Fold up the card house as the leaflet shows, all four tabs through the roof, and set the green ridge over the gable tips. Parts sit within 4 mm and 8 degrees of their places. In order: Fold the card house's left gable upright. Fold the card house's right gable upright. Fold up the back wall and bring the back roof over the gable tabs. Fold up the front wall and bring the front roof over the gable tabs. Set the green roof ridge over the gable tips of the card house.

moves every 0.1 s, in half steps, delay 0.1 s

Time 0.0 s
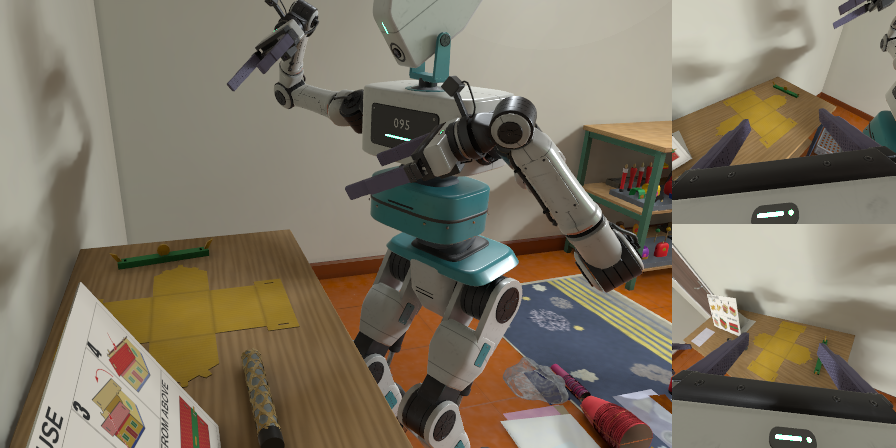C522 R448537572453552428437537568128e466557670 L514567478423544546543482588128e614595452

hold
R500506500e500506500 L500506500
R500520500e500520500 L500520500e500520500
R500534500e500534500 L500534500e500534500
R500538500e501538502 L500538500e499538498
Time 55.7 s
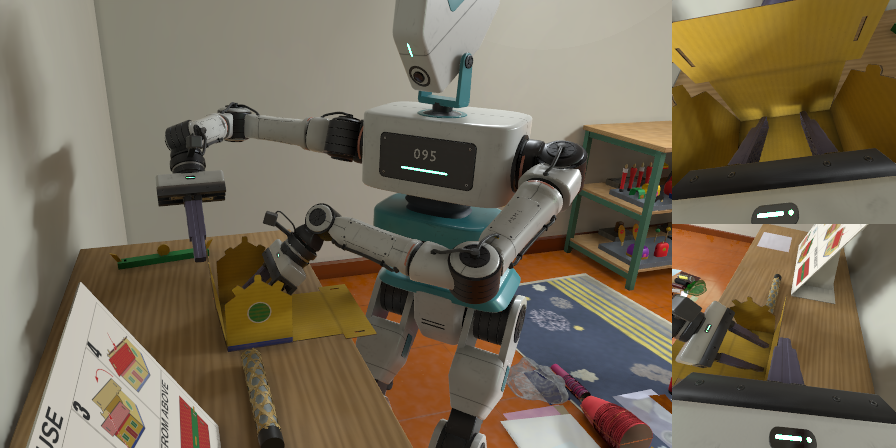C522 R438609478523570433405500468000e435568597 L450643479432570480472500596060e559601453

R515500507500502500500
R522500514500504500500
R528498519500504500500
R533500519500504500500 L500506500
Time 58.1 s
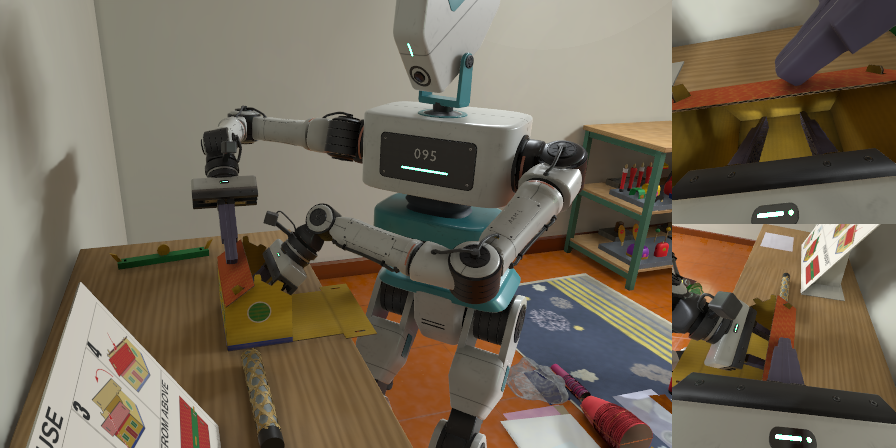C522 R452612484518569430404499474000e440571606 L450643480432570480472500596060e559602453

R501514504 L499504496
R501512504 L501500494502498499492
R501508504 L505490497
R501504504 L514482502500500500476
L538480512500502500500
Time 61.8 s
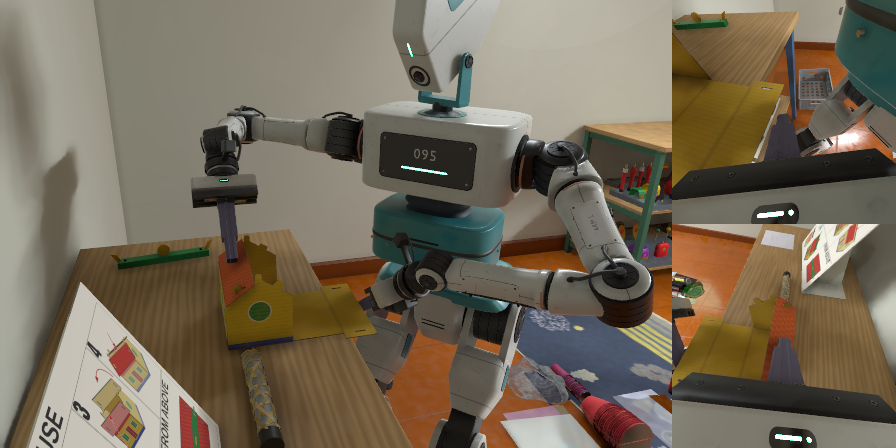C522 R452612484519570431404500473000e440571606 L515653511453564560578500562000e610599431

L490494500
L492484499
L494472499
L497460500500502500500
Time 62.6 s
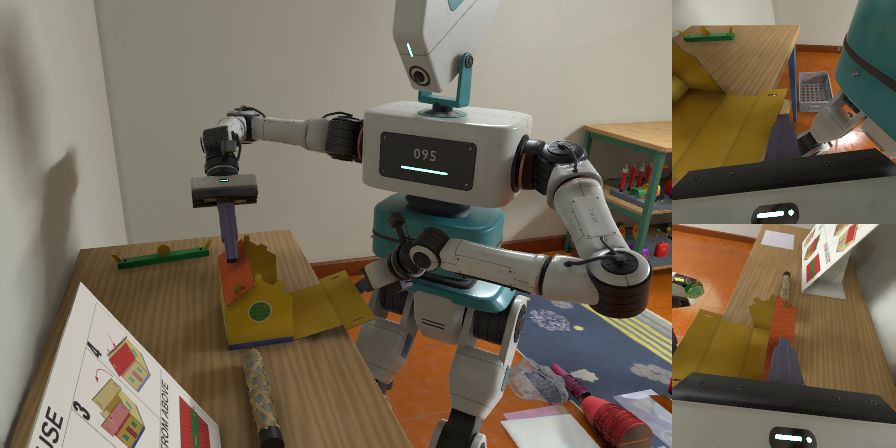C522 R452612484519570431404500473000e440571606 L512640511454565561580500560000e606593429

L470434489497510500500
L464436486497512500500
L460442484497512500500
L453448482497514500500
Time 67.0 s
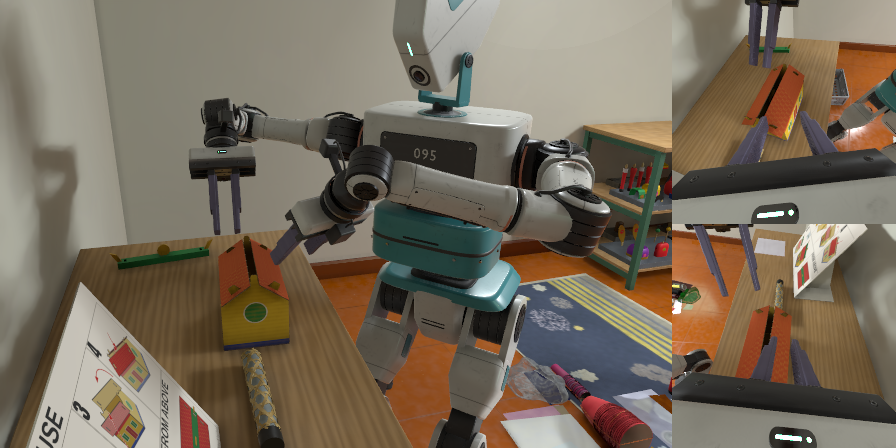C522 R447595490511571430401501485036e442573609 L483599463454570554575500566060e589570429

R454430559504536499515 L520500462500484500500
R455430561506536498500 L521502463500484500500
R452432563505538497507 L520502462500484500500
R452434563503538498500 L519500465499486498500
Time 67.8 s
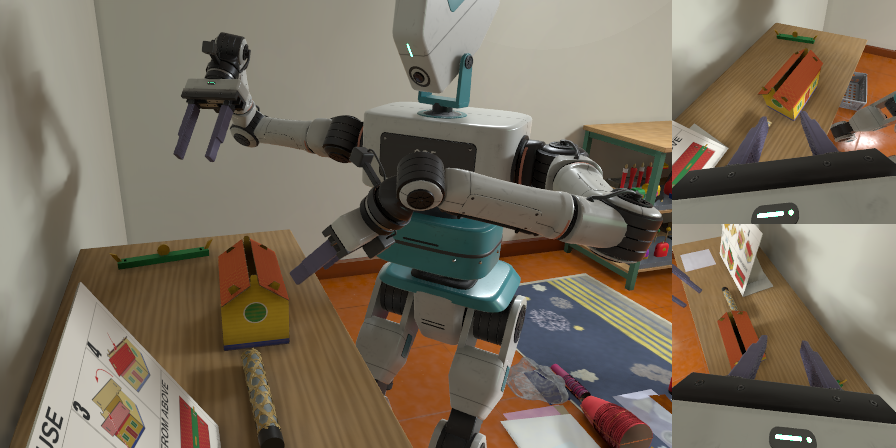C522 R428569516478574437407503537062e443573611 L491599449443570543561500580060e601570426

R454498564504536499500e505512504
R458502562504536499500
R458502559503534498500
R458502562505534497500
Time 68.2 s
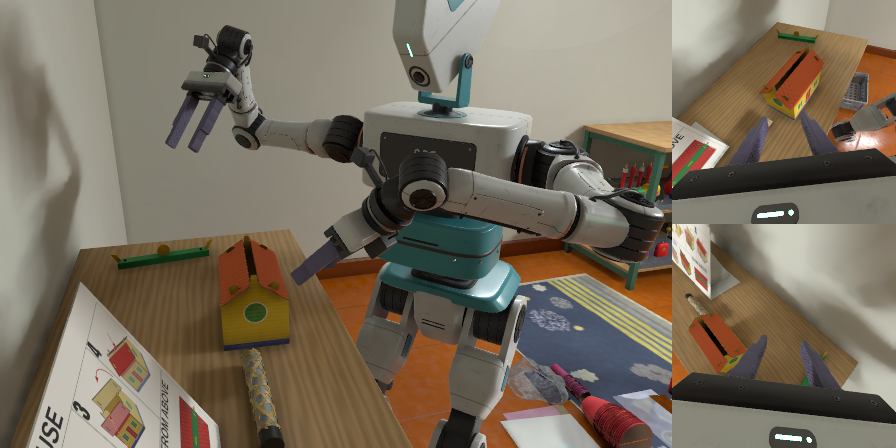C522 R418568530462576448421503561062e444576612 L491599448443570543560500580060e602570426

R456500565506536498500
R456500565504538499500
R458502566504536499500
R462506561504534499500e513498518
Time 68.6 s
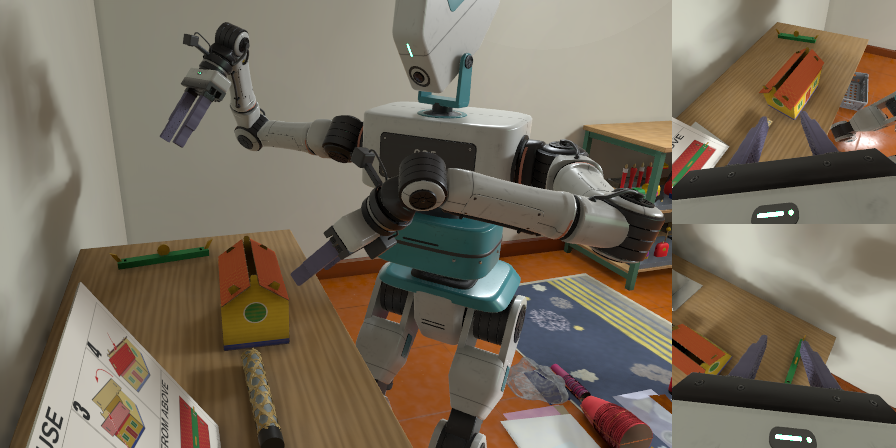C522 R409568545451578462441502581062e446576614 L491599448443570543560500580060e602570426

R466514553504530499500e520494525
R478536535502520499500e533504536
R490558517500508500500e548510547
R496570505e554508550
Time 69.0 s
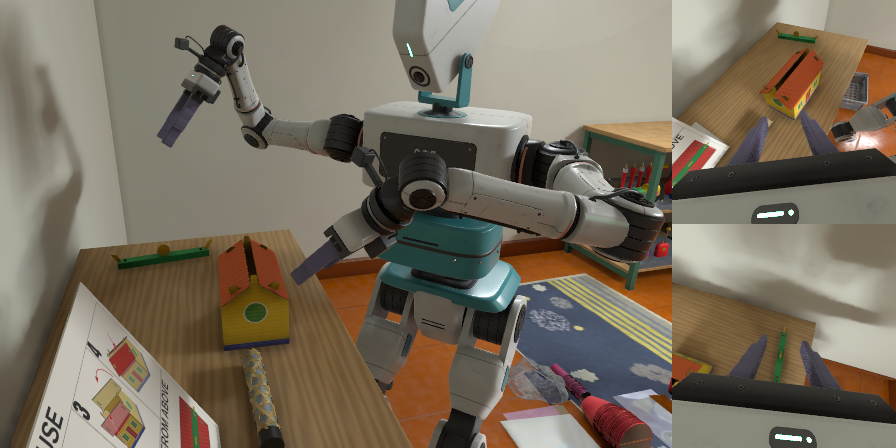C522 R402572556445580475459501591062e451577619 L491599448443570543560500580060e602570426

R500574500500500500500e555504544
R502574499500500500500e551508538
R502574499e545514529
R500576500e538520522
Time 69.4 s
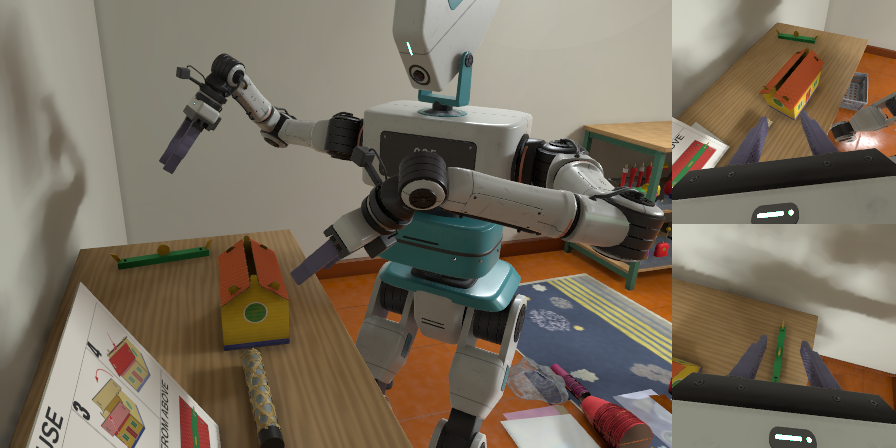C522 R401588556445580476460500592062e462578629 L491599448443570543560500580060e602569426

R502574499e535518519
R503572500
R500570500
R500572500
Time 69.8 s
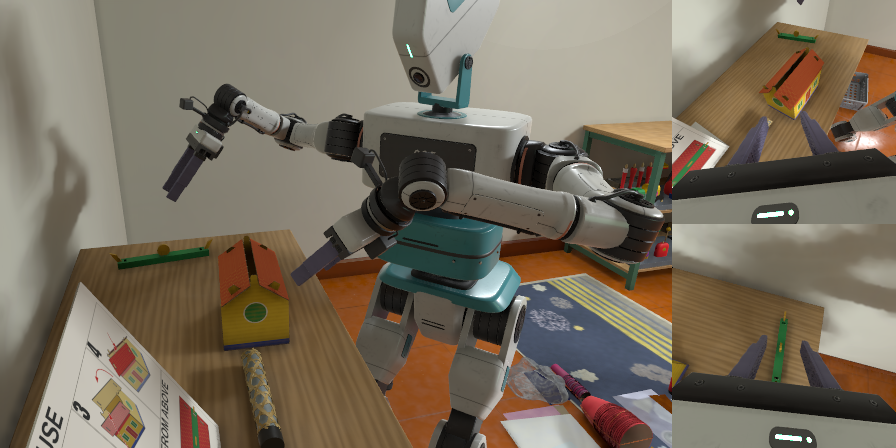C522 R401605556445580476460500592062e470582634 L491599448443570543560500580060e602570426

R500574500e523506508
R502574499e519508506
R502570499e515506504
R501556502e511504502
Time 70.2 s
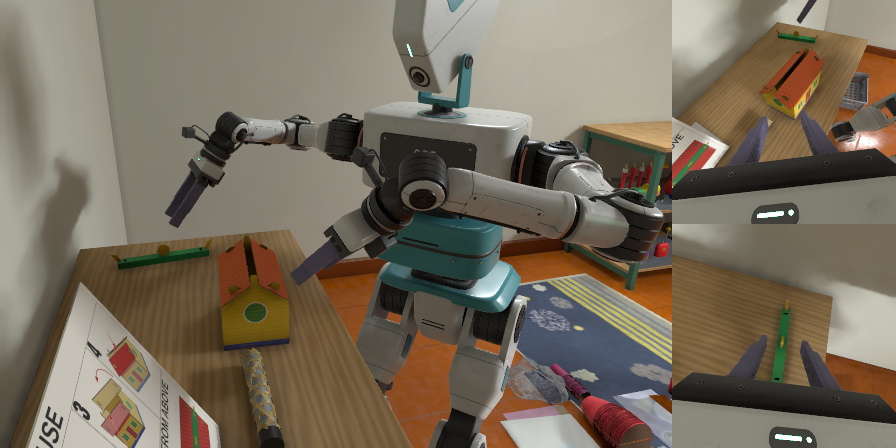C522 R401624556445580476460500592062e476583636 L491599448443570543560500580060e602570426

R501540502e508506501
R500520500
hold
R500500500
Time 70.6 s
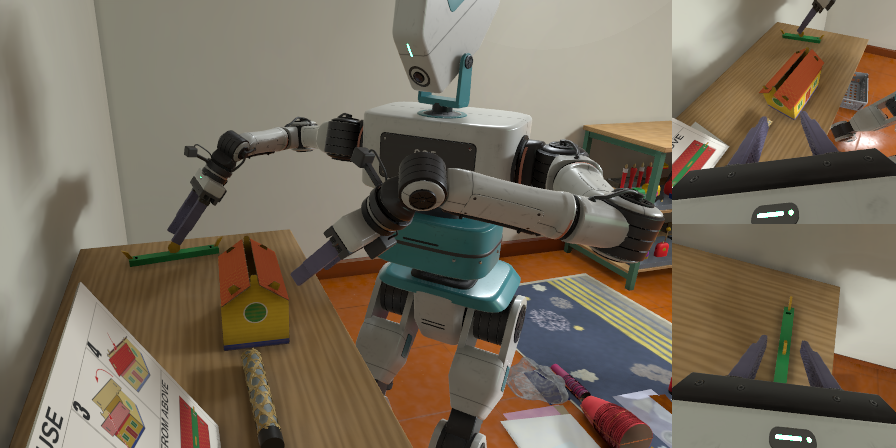C522 R401631556445580476460500592062e478584637 L491599448443570543560500580060e602570426

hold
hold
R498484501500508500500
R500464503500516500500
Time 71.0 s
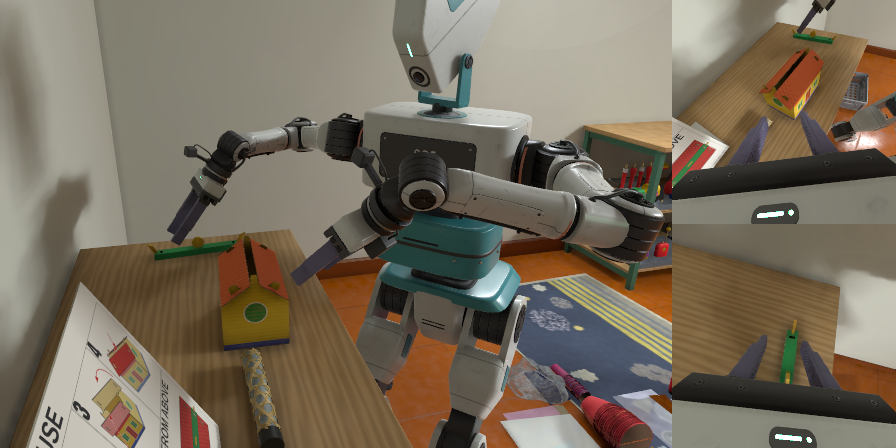C522 R401631556445580476460501592062e478584637 L491599448443570543560500580060e602570426

R498442504500524500500
R499428506500532500500
R499420506500536500500e439488465
R499420506502538499500e430486459
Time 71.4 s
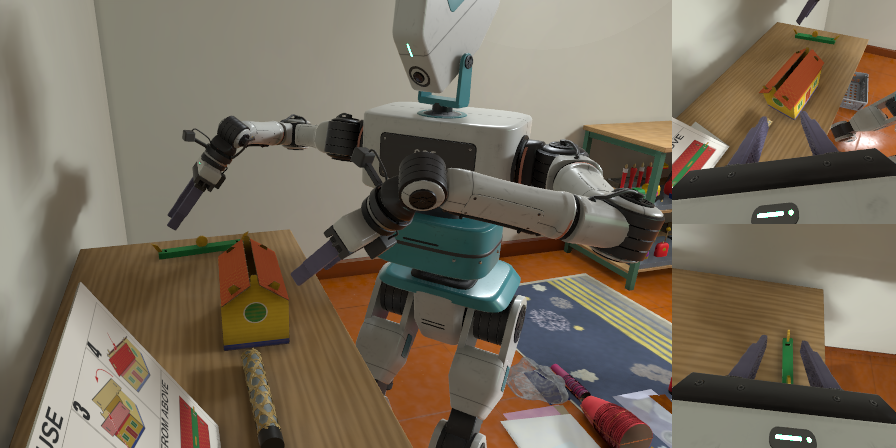C522 R401619557441580485477501597062e471582634 L491599448443570543560500580060e602570426

R499432506502538499500e430478456
R502448506502536499500
R505470504500536500500e453468465
R508490501501538502497e457464464
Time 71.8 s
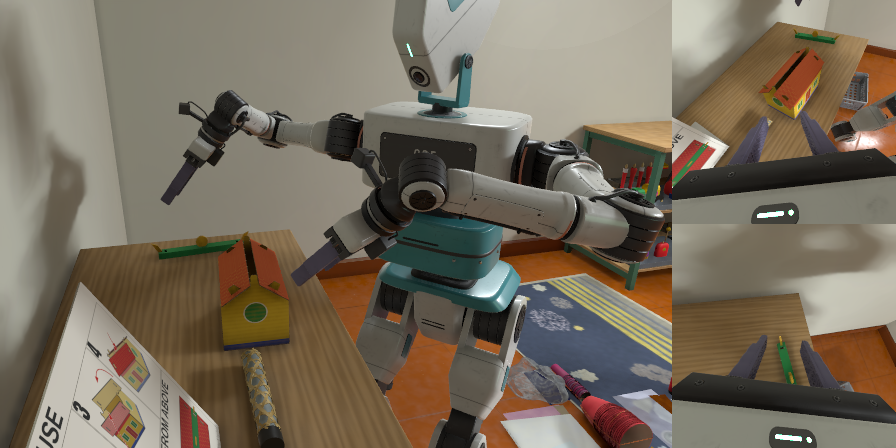C522 R401604558440580502505501600062e457578625 L491599448443570543560500580060e602570426

R512500499503538500500e457470464
R512500499500536500500e462478460
R510500500500530500500
R507500503500522500500
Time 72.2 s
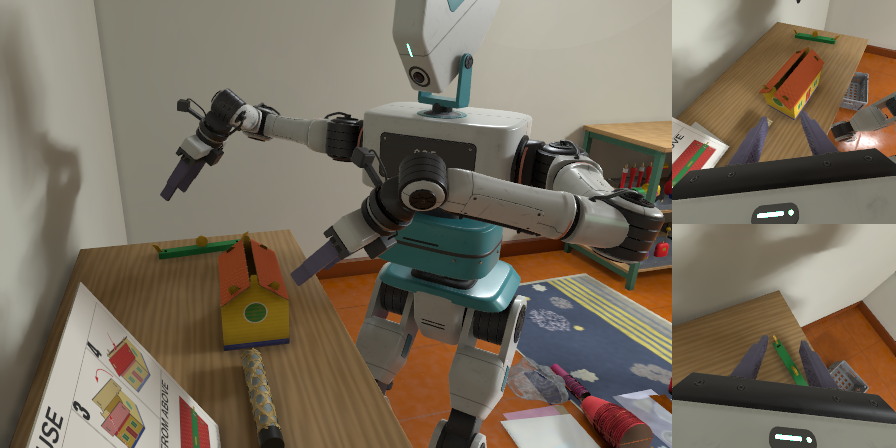C522 R404603559443580519533501594059e448571617 L491599448443570543560500580060e602570426

R506500501500518500500
R507500500500518497500e494458487
R506500498500518497500e494452485
R507500500500518500500e495458486
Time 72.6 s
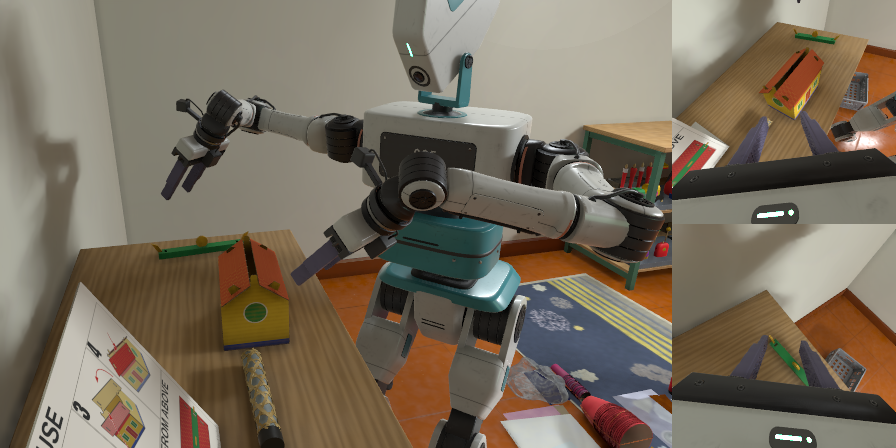C522 R405603559447580528548500588059e445565613 L491599448443570543560500580060e602570426

R507500500500518500500e495462482
R509500499500518500500e495464482
R509506499500522500500e491470477
R512512499500528500500e488470469
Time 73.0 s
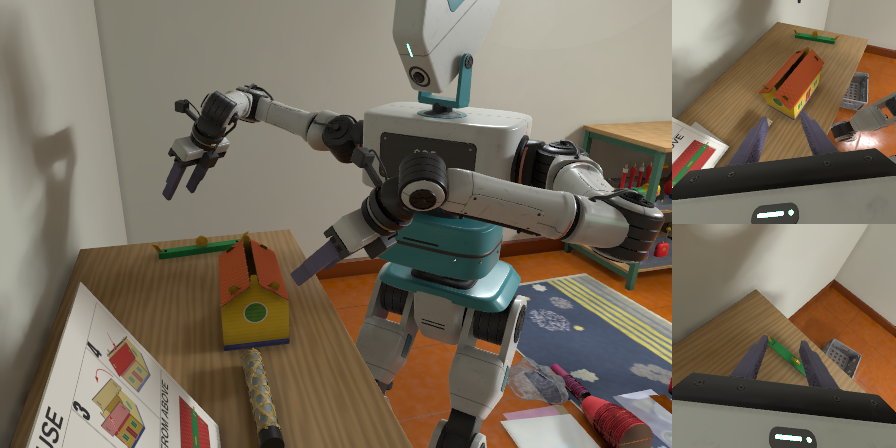C522 R407603559452580535560500580059e444557609 L491599448443570543560500580060e602570426

R513520498500532500500e487468465
R513530498500534500500e492458464
R513536498500534500500e496448459
R517538496500536500500e497444453
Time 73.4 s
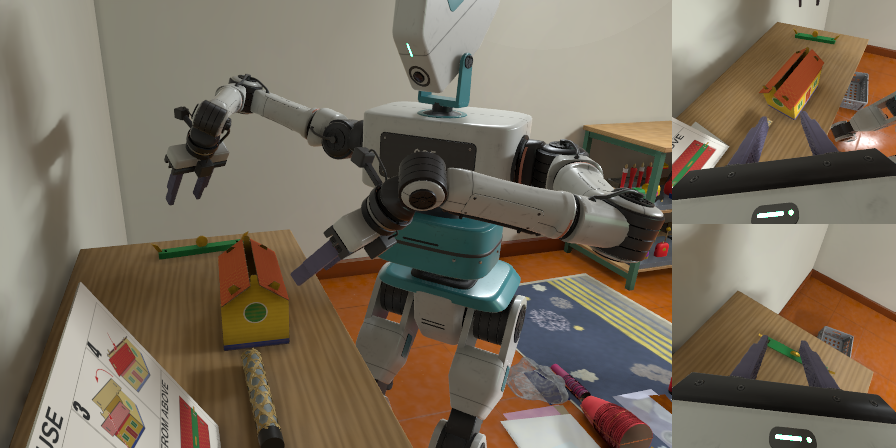C522 R410607558462580546577500564059e441549602 L491599448443570543560500580060e602570426

R517540496499534498500e498452452
R513544498499530498500e497466458
R508552504497522500500e497478465
R500562507498512501500e497486471
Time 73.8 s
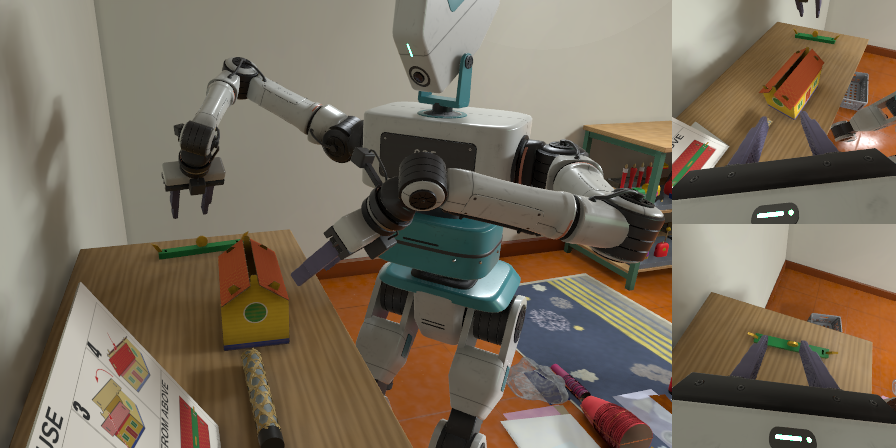C522 R413616558475580555591500542059e441538591 L491599448443570543560500580060e602570426

R499560508e493502480
R497546507
R499528506
R500510503499500498500
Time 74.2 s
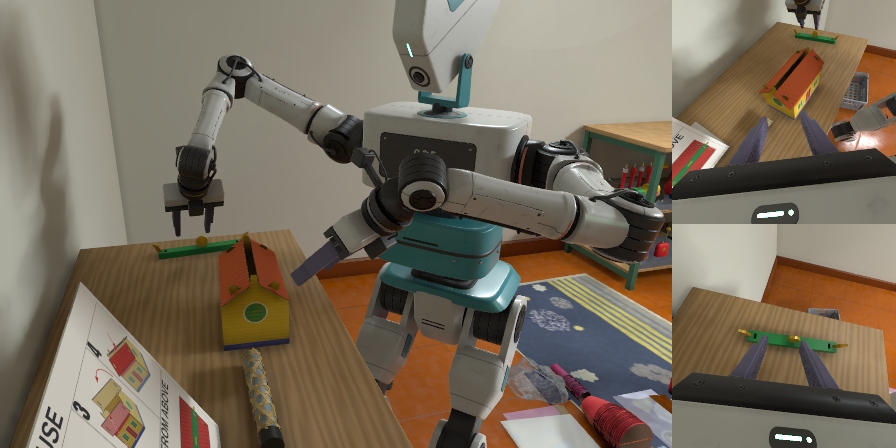C522 R413629560478580556593500536059e439538586 L491599448443570543560500580060e602570426

R500502500
hold
hold
R508500504
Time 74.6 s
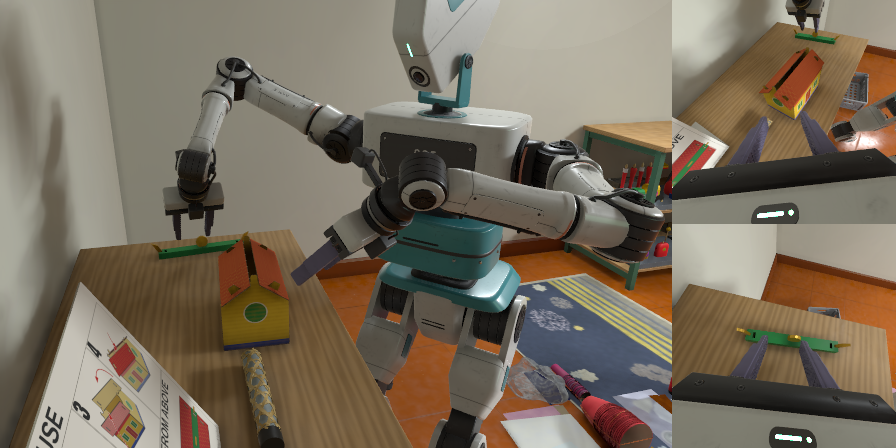C522 R413630560478580556593500536059e439539586 L491599448443570543560500580060e602570426

R517500510
R524500513
R524500513
R515500507
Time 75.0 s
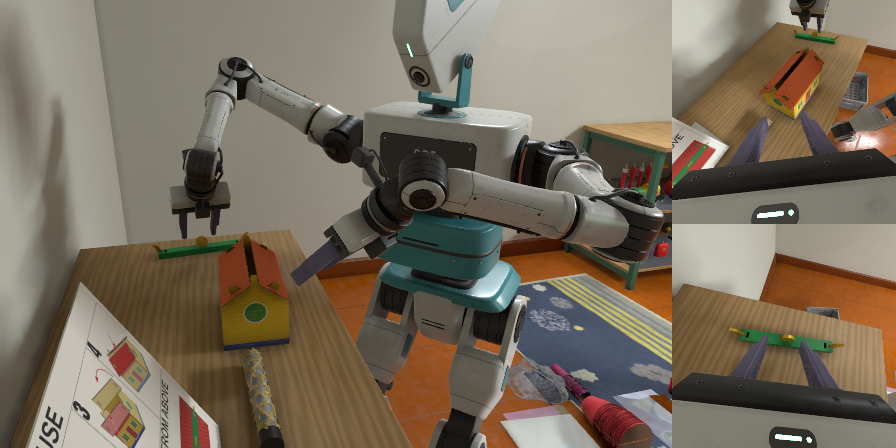C522 R417630562478580556593500537059e440539589 L491599448443570543560500580060e602570426

R505500504
hold
hold
R497512507500500500489
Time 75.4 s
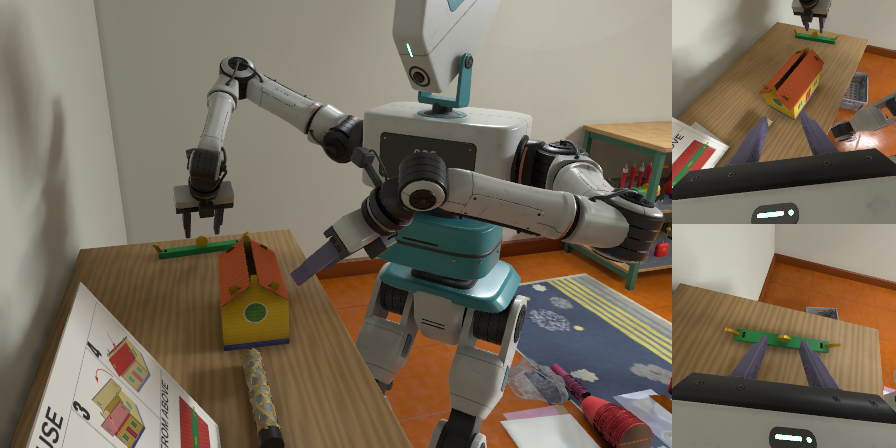C522 R418630563478580556593500536059e440539590 L491599448443570543560500580060e602570426

R493524515500500500484
R491530521
R490532524
R492528520
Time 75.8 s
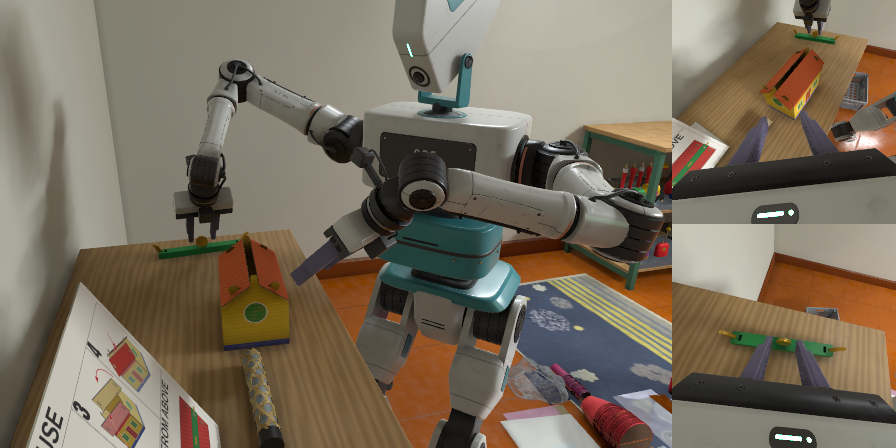C522 R416635566478580556593500536043e440541591 L491599448443570543560500580060e602570426

R495520513
R497510507
hold
hold
